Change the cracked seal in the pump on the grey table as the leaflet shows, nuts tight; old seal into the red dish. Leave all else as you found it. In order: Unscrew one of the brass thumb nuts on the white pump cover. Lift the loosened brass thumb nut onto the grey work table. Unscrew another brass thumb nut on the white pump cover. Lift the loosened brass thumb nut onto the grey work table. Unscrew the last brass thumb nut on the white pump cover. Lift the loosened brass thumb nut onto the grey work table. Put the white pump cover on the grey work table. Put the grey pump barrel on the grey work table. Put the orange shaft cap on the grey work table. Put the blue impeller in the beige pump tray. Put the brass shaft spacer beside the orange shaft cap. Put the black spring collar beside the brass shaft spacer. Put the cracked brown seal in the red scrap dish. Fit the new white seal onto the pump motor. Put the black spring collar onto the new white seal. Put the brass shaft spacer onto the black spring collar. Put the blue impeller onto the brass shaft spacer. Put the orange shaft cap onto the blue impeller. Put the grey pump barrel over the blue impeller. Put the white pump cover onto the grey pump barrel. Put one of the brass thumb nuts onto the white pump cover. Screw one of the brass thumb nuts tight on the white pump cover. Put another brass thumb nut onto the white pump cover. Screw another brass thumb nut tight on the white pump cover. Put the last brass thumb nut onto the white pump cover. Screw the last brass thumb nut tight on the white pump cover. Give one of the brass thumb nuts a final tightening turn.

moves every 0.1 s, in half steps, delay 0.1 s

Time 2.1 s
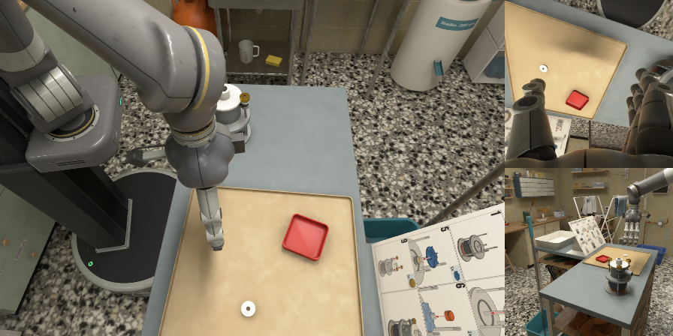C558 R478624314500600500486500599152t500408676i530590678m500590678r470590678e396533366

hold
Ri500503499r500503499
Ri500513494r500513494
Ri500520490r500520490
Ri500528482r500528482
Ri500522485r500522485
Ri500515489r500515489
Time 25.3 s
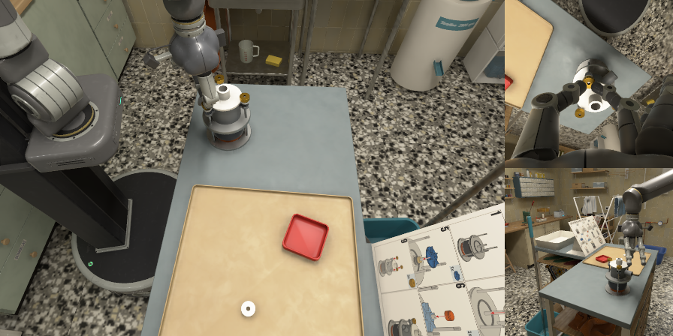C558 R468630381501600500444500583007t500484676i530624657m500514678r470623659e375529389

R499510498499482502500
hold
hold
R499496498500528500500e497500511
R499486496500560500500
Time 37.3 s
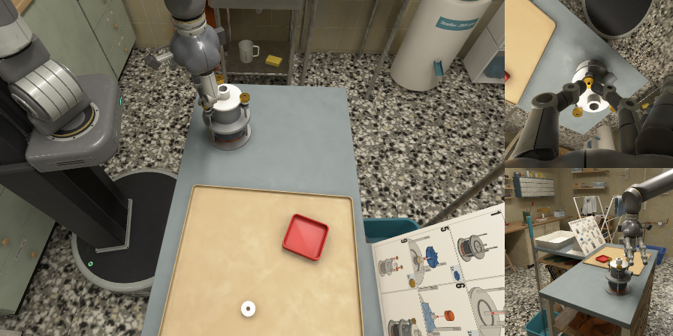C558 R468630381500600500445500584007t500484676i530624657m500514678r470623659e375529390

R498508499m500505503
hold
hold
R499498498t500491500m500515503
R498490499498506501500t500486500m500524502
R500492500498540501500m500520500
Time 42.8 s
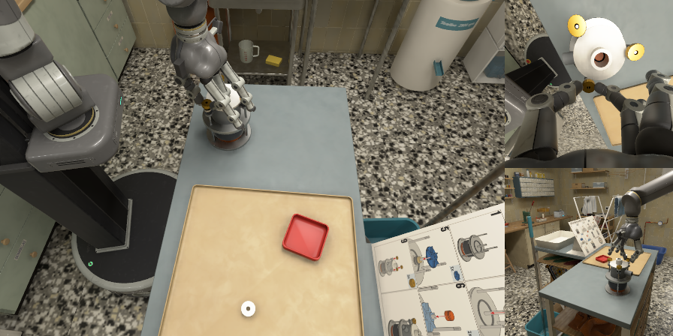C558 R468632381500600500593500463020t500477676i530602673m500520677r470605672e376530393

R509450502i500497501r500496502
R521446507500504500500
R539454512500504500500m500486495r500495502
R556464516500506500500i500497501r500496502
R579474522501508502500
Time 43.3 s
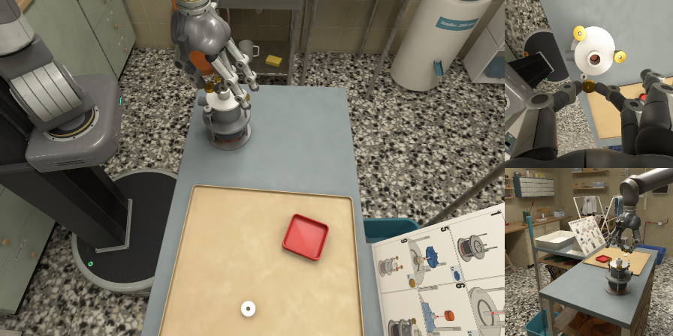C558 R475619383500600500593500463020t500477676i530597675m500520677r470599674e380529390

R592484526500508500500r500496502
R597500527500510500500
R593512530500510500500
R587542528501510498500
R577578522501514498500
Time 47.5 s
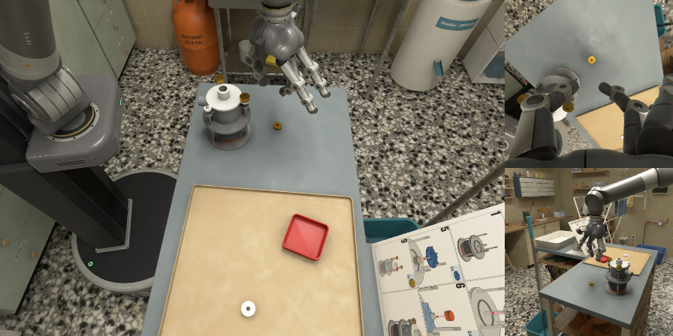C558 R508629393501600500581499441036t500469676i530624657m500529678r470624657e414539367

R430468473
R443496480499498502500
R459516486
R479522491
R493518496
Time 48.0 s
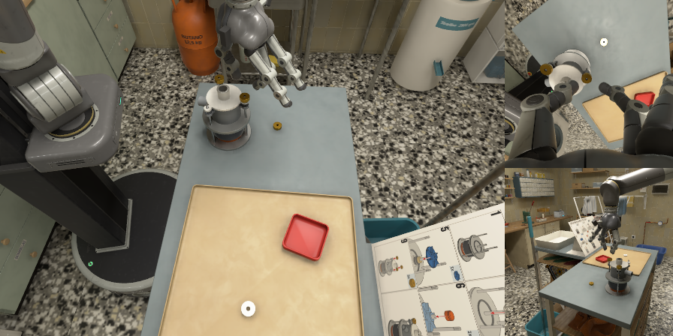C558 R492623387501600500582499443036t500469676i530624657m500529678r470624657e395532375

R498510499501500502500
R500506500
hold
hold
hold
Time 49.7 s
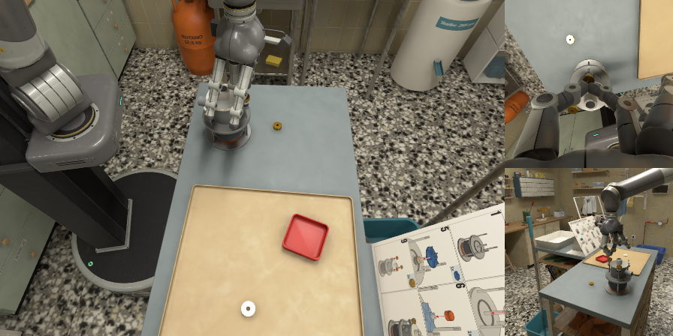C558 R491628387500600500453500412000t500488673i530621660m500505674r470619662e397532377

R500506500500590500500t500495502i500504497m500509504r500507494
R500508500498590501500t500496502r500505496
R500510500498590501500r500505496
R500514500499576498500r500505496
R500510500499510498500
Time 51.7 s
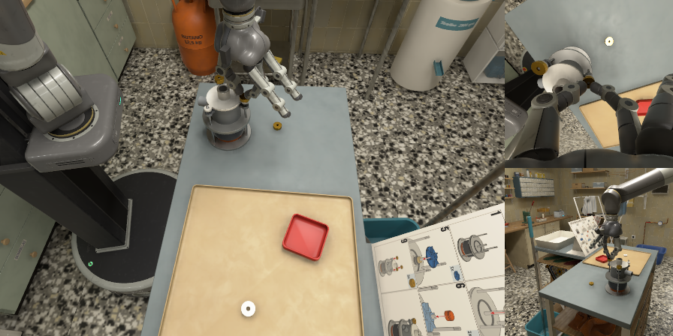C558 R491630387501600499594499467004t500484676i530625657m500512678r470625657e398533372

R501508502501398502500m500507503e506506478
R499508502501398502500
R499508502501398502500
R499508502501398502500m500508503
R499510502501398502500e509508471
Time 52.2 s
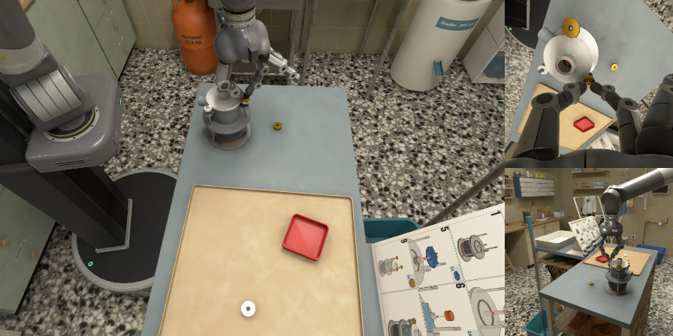C558 R491630387501600500580500559005t500484676i530625657m500512678r470625657e398534368

R499510502501396502500e511510464
R498508501501394502500m500509504e511510464
R498508501499394502500e510512462
R498508501499394502500m500509504
R498508501501394502500m500510504
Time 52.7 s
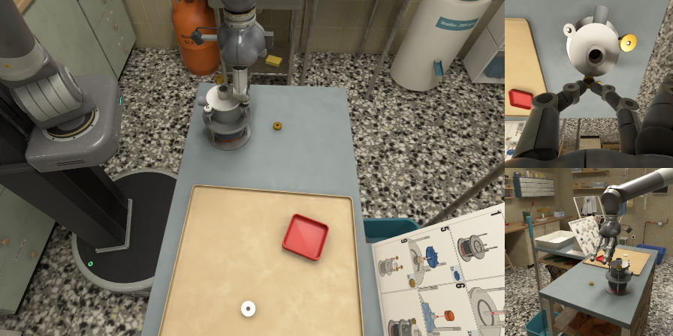C558 R492630387500600500493500600005t500484676i530625657m500512677r470625657e400536358

R498508501500392500500
R498508501498402501500
R498508501498444501500m500510504
R498508499501482502500
R498508499m500511504
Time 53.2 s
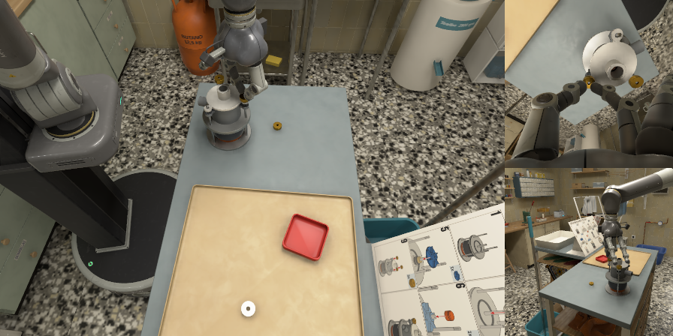C558 R491630387500600500433500575005t500484676i530625657m500513677r470625657e402539351

hold
R498506499498506501500m500511505e501502498
R498496499498532501500
R498486501500560500500m500511505
R499488502500582500500
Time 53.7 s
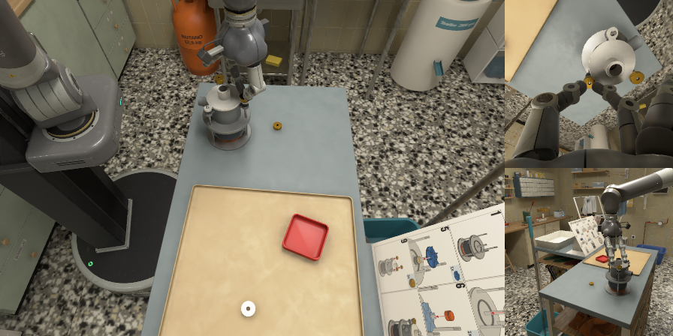C558 R491629387500600500448500585012t500484676i530625657m500519681r470625657e402539352

R500494500500598500500m500495497
R500500500500604500500m500492496
R500500500500604500500m500492496e493488533
R500500500500602500500
R499500498500600500500
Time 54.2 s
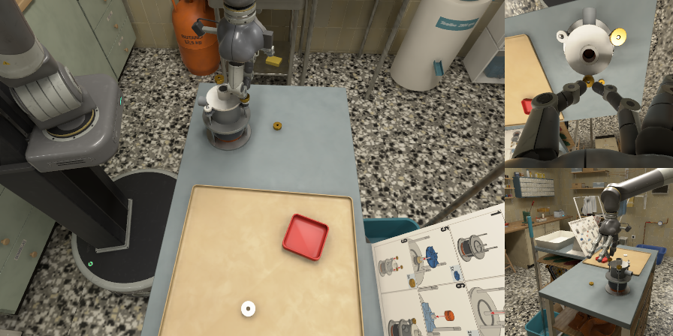C558 R491628387500600500549500587008t500484676i530625657m500515678r470625657e399534365

R500500500500598500500m500499500
R500500500500598500500e497496518
R500500500500600500500
R500500500500600500500
R500500500499598498500
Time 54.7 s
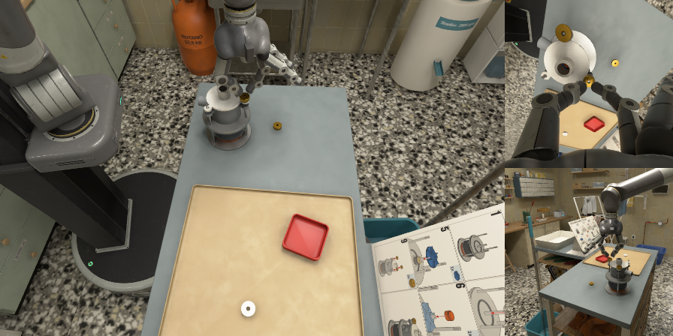C558 R491628387499600500598500518007t500484676i530625657m500514678r470625657e398533370

R500500500499596498500
R500500500500596500500e499500504
R500500500500596500500
R500500500500594500500
R499498502500594500500
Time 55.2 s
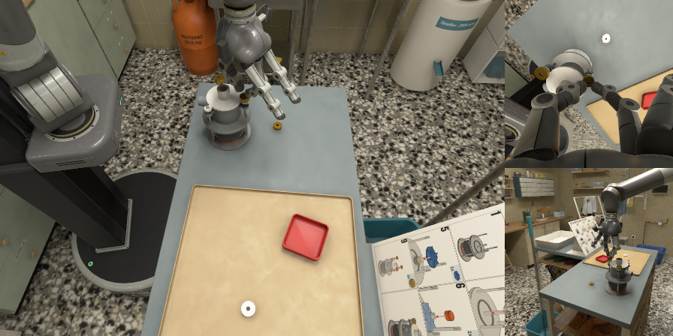C558 R491628387500600500566500425007t500484676i530625657m500514678r470625657e397532374

R500500500500594500500
R499500498500594500500
R500500500500596500500
R501500502500596500500
R500502500499594498500e498500501
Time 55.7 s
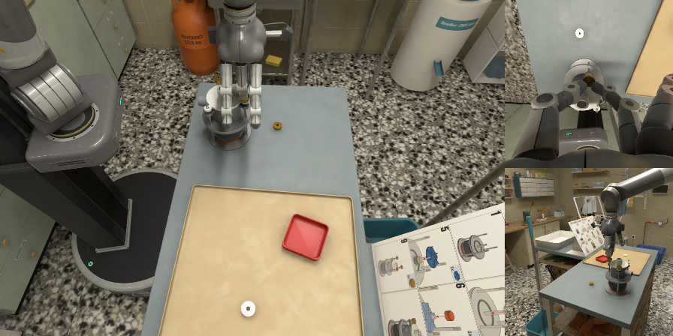C558 R491628387500600500479500402007t500484676i530625657m500514678r470625657e397532376

R500504500499594498500
R499506498500594500500
R500508500500594500500
R500510500500592500500
R500508500500560500500
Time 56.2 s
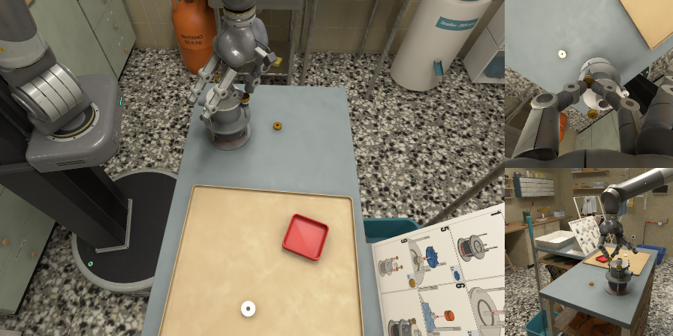C558 R491630387500600500414500450007t500484676i530625657m500514678r470625657e397532377

R501508502500486500500
R501508502500426500500
R502508499500404500500
R502508499500400500500
R502508499500400500500e503502487
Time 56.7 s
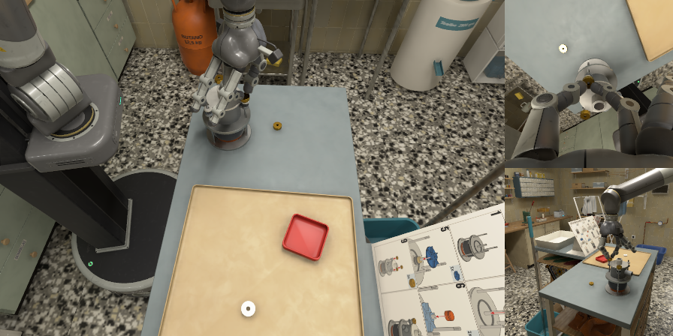C558 R491630387500600500446500416006t500484676i530625657m500513677r470625657e397532377

R502508501500400500500m500501502e504502484
R502506501502400499500
R502506501502402499500m500502502
R502508501502402501500
R502508501501400502500
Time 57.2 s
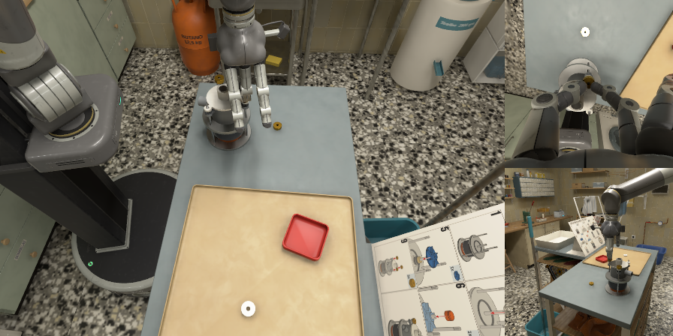C558 R491630387500600499527499404006t500484676i530625657m500513678r470625657e397532375

R501508502500400500500m500502502e504502484
R501508502502402499500
R501508502502402501500
R501508504501400502500m500503502
R499508502501398502500
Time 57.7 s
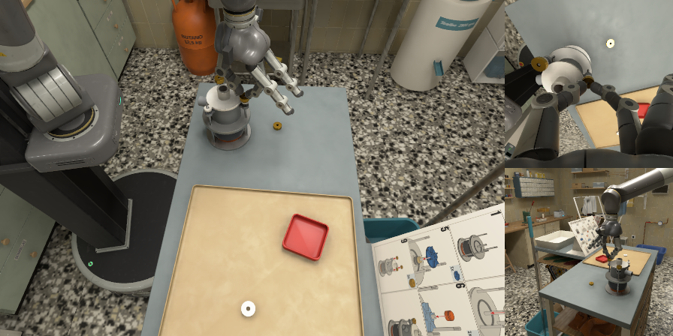C558 R492630387501600500597499474005t500484676i530625657m500512677r470625657e398533371

R499508502501398502500m500504502e506506476
R499508502501398502500e507508473
R498508501501396502500m500504503e507508473
R497508503501396502500m500505503e507508471
R496508501501398502500e508508469
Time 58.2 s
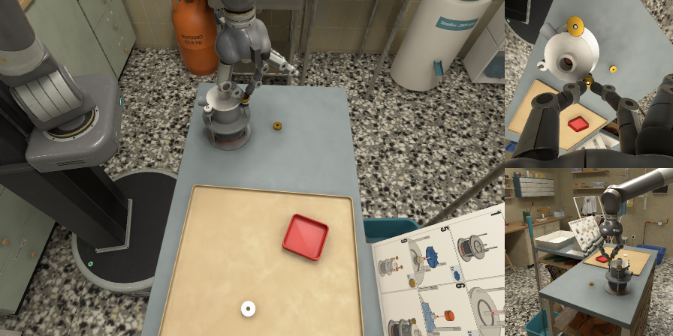C558 R492630387501600500575499566005t500484676i530625657m500512678r470625657e398534365

R498508501499396502500e509510466
R498508501499392502500e512512461
R498508501499392502500m500506503e511516458
R498508499499392502500
R498508499500392500500
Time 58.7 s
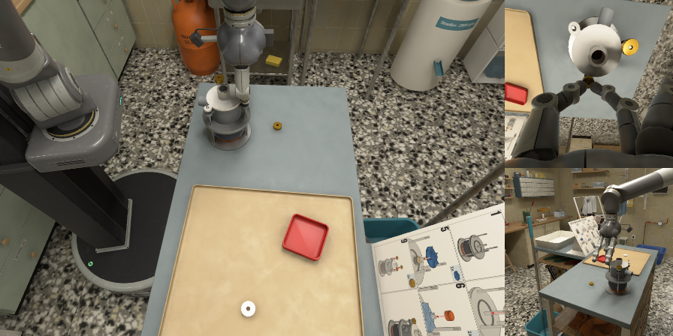C558 R491630387500600500483500599005t500484676i530625657m500513678r470625657e401538355

R498508499500394500500
R498508499498422501500m500507503
R499508498499464502500
hold
hold
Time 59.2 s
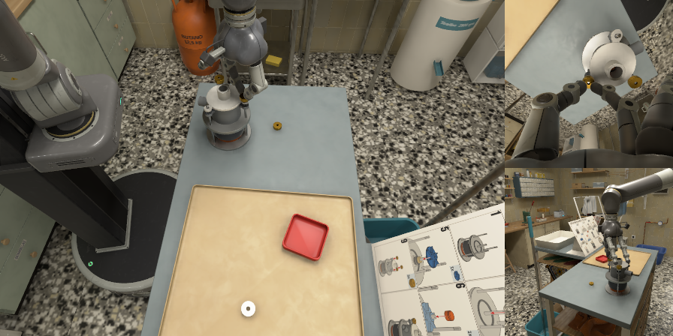C558 R491630387500600500433500574005t500484676i530625657m500513678r470625657e403540349

R499498498500530500500m500507503
R499488498500562500500e488486526
R498488501498582499500e487482535
R498494501498596501500m500497498
R500498500500602500500m500495497
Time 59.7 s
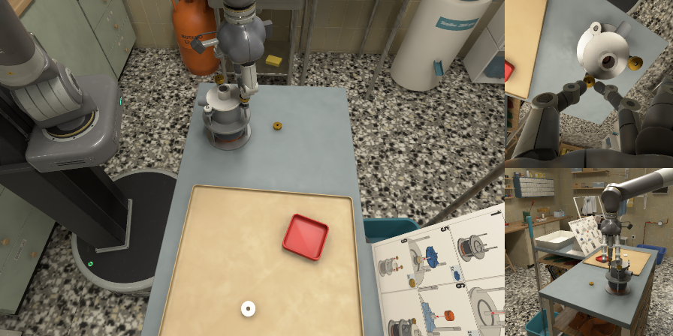C558 R491628387500600500488500599011t500484676i530625657m500519680r470625657e400537356

R502500499500604500500
R498500501500602500500
R500500500500600500500e491492529
R500500500499600498500m500499500
R500500500499600498500
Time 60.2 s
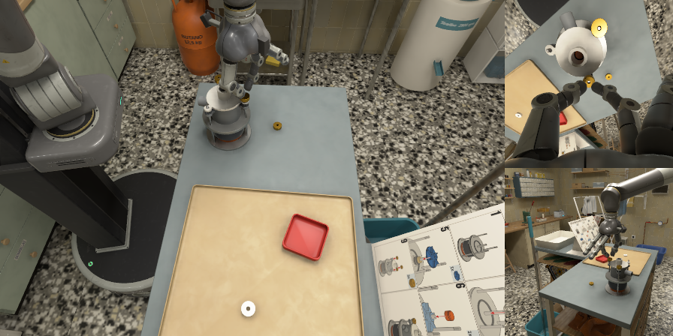C558 R491628387500600500577500564007t500484676i530625657m500514678r470625657e398534367

R498498501500600500500
R500500500502598499500e499496511
R502500499502598499500
R499500498500598500500
R500500500500598500500
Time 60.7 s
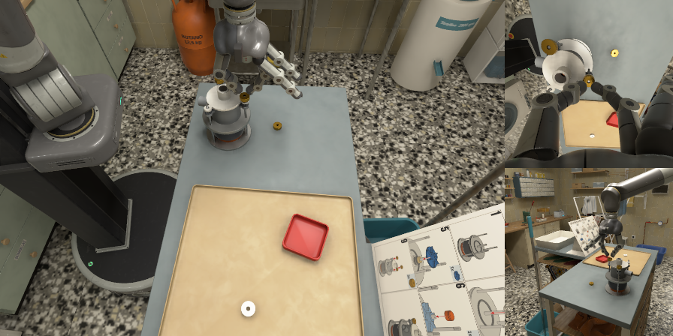C558 R491628387500600500598500482006t500484676i530625657m500514678r470625657e397533370

R501500502500598500500
R500500500500596500500
R500500500500596500500
R500500500500596500500e499500502
R500500500500594500500
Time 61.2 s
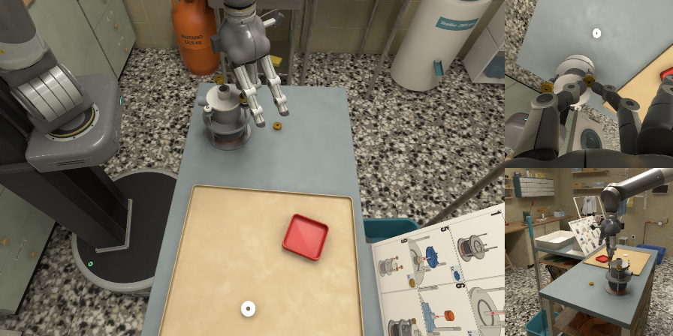C558 R491628387500600500534500406006t500484676i530625657m500514678r470625657e397532374

R499500498500594500500
R501500502500594500500
R501502502500594500500
R500504500498596501500
R499506498498596501500
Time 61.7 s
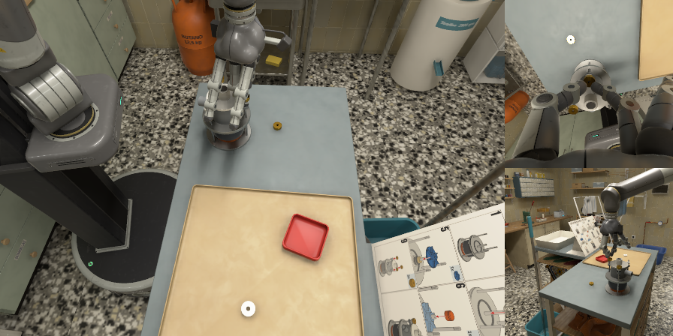C558 R491628387500600500445500417006t500484676i530625657m500514678r470625657e397532376

R500508500500592500500
R500510500500592500500
R500510500500562500500e501500496
R500506500499486498500e500500492
R500508500500424500500
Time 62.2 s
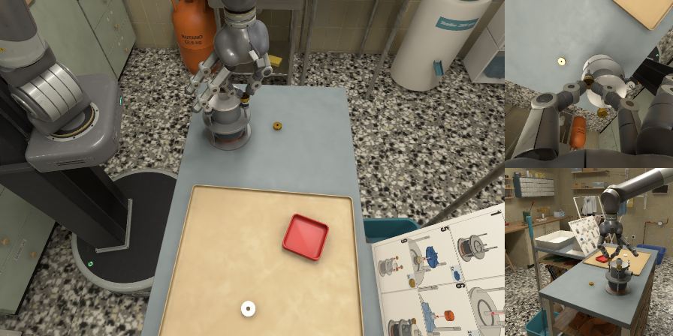C558 R491630387500600500410500457005t500484676i530625657m500513677r470625657e397532376

R502508499500402500500m500501501
R502506499500400500500m500502502
R502506499500400500500
R502506499502402499500
R502506499502402499500m500503502
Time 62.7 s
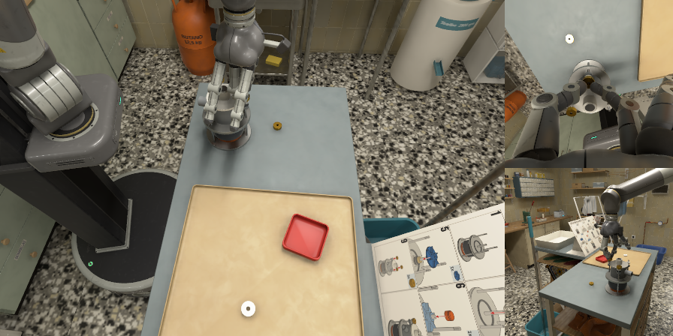C558 R491630387500600499472499404005t500484676i530625657m500513677r470625657e398532376

R502508501500400500500e502504485
R502508501500400500500e503504482
R502508501502402499500m500503503e504502484
R502506501502402501500m500504503
R501506504501400502500
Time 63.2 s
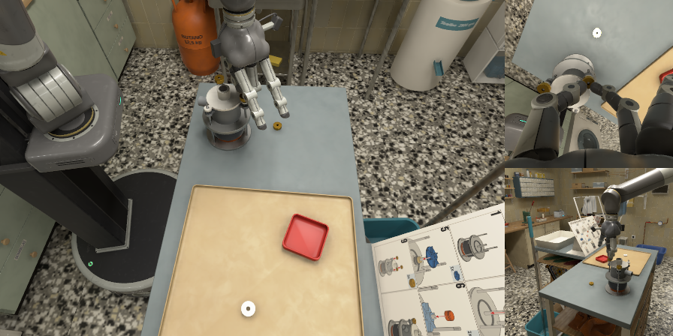C558 R491630387500600500568500426005t500484676i530625657m500512678r470625657e398533372

R501508504500400500500
R501508502502400499500m500505503
R501508502502398501500e506506476
R501508502501398502500e509508471
R499508502501398502500m500506503e507508473
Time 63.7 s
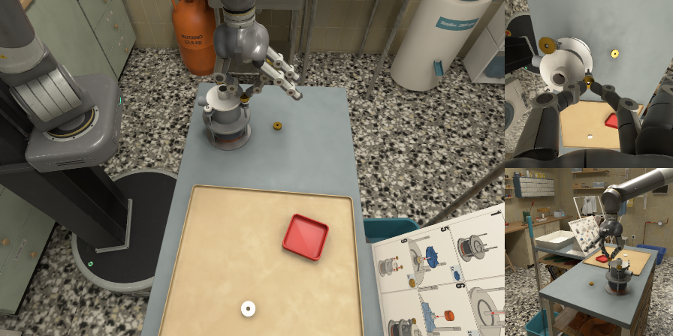C558 R492630387501600500599499513004t500484676i530625657m500512678r470625657e398533368

R499508502501396502500e509508473
R499508502501396502500m500507503e508508469
R499508502501398502500e509510466
R498508501499396502500m500508503e510512462
R498508501499392502500e512514459
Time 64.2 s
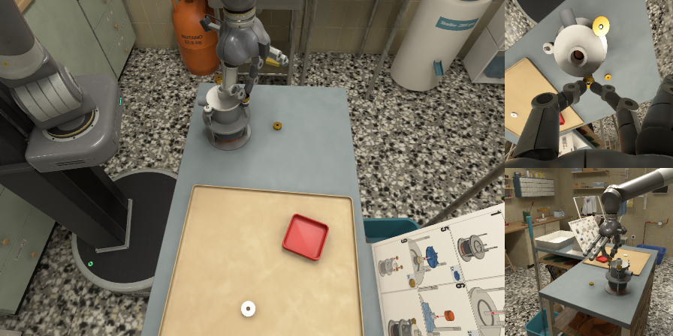C558 R492630387501600500544500590005t500484676i530625657m500512678r470625657e399535361

R498508501501392502500m500508503e513516455
R498508501501392502500m500508503e512520453
R498508501498392501500e514522453
R498508501498394501500m500509504
R498508499498422501500
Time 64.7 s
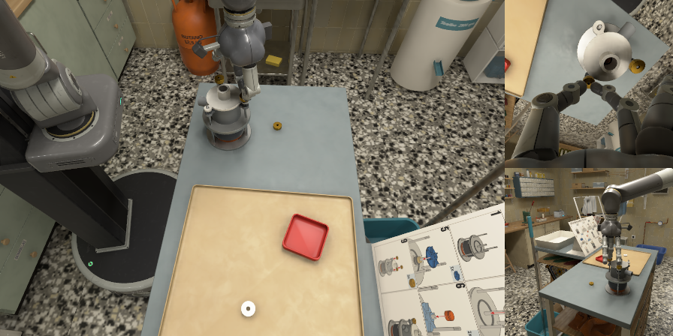C558 R491630387501600500446500584005t500484676i530625657m500513677r470625657e403540348

R498508499500464500500
Rm500509504
hold
R499508498m500510504
R499500498499518502500
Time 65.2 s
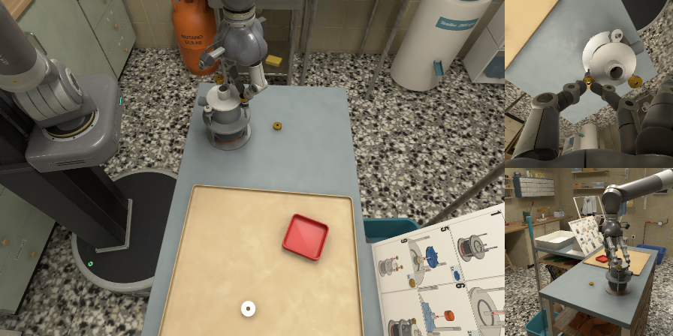C558 R491630387501600500433500575005t500484676i530625657m500512678r470625657e403541347

R499490498499546502500m500511504
R498486501500572500500
R498492501499592498500m500499499
R500498500500602500500m500493497
R501500502500604500500m500492497e492486538
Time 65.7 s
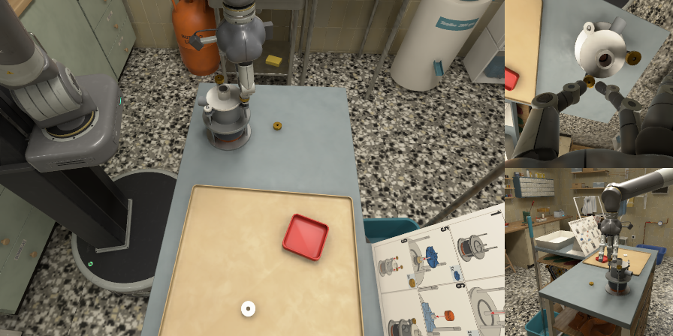C558 R491628387500600500500500600012t500484676i530625657m500519680r470625657e400537357

R500498500500604500500
R499498498500604500500
R500500500500602500500
R500500500500600500500
R500500500500600500500e495494520
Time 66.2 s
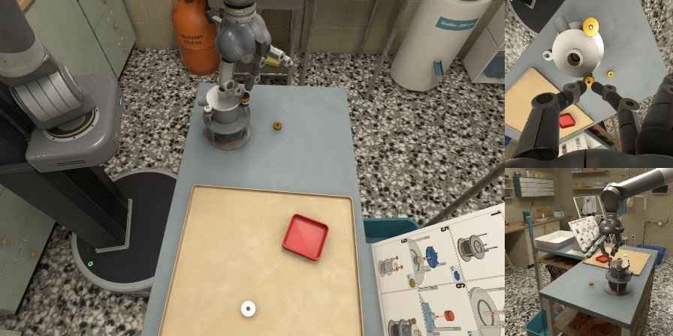C558 R491628387500600500579500561007t500484676i530625657m500514678r470625657e398534365

R500500500499600498500
R500500500499598498500
R499500502500598500500
R500500500500598500500
R501500498502598499500e498500507
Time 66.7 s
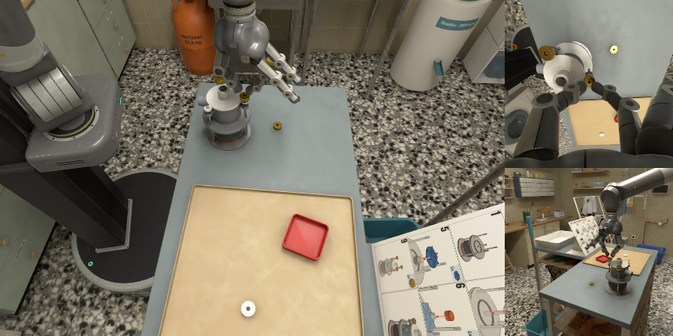C558 R491628387500600499595500469007t500484676i530625657m500514678r470625657e397533371

R500500500502598499500
R500500500500596500500
R501500502498594501500
R500500500500594500500
R499500498500596500500
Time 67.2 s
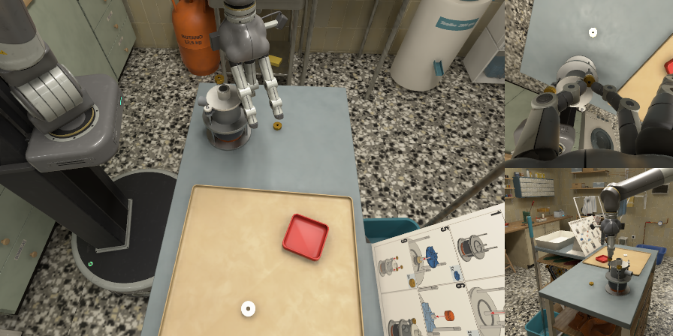C558 R491628387500600500531500405007t500484676i530625657m500514678r470625657e397533374

R500500500500596500500
R501500502499594498500e499498502
R500502500500594500500
R499506498500596500500
R500510500500594500500
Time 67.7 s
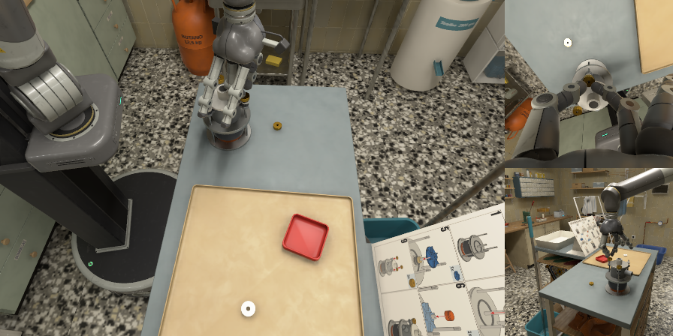C558 R491628387500600500434500425007t500484676i530625657m500514678r470625657e397532376

R500510500500592500500
R500510500500578500500
R500508500500510500500
R501508502500438500500
R502508501500406500500
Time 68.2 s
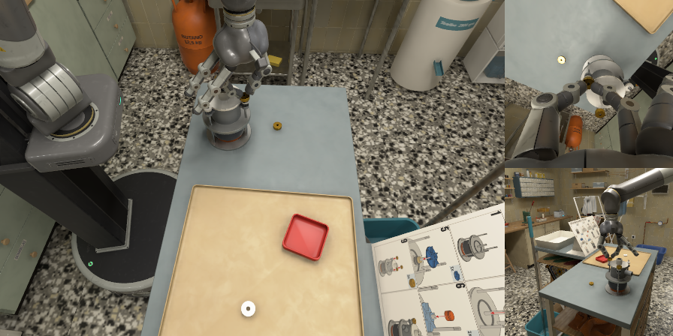C558 R491630387500600500416500446006t500484676i530625657m500513677r470625657e397532377

R502508499500400500500e503502487
R502508499500400500500e500502485
R502506499500400500500m500500502e501502489
R502506501502400499500m500501502
R502506501502402499500
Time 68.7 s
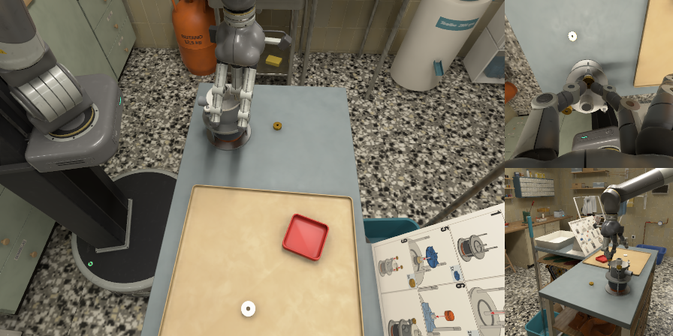C558 R491630387500600499494499400006t500484676i530625657m500513677r470625657e398532374

R502508501502402499500m500501502
R502508501500400500500
R501508502500400500500e505504482
R501508504502402501500m500502502
R501508502502402501500m500502502
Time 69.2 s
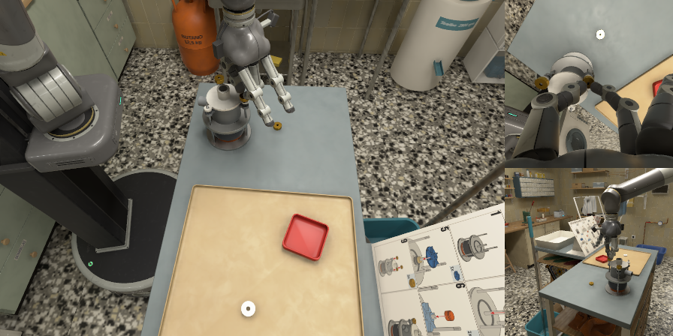C558 R491630386501600499577499436005t500484676i530625657m500513678r470625657e398533371

R499508504501400502500m500503502
R499508504501398502500e506506478
R499508502501398502500e507506473
R499508502501398502500m500504502e507506471
R499508502501398502500
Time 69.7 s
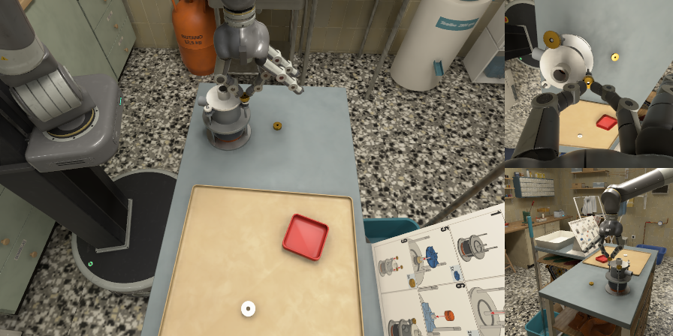C558 R492630387501600499596499527005t500484676i530625657m500512678r470625657e398534366

R498508501501396502500
R498508501501396502500m500505502
R498508501499396502500e511516458
R498508501499394502500
R498508499501392502500m500506503
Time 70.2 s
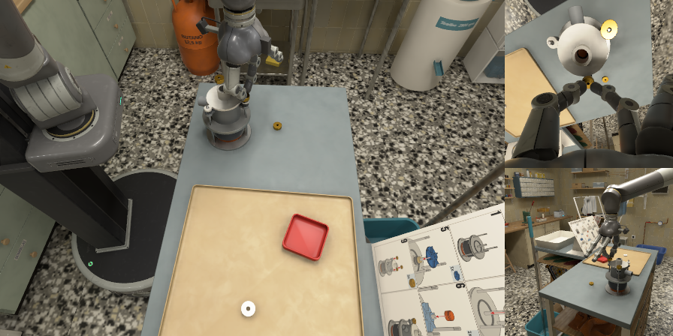C558 R492630387501600500540500592005t500484676i530625657m500512677r470625657e399536360

R498508499501392502500
R498508499498392501500e516522452
R498508499498392501500m500506503e518524452
R499508498498410501500e515522463
R499508498498452501500m500507503
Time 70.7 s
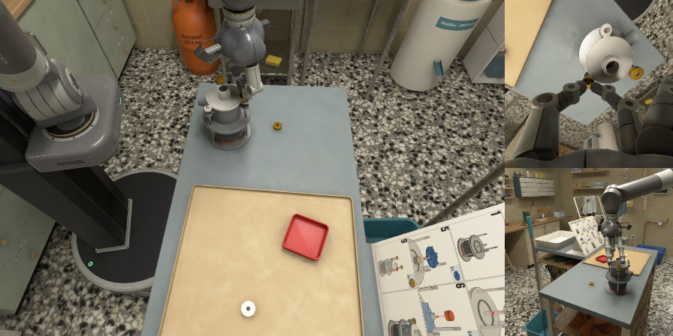C558 R491630387500600501443500582005t500484676i530625657m500513677r470625657e403541347

hold
R499508498
hold
R499504498500510500500m500507504
R499492498500536500500
R499486498500564500500m500507504
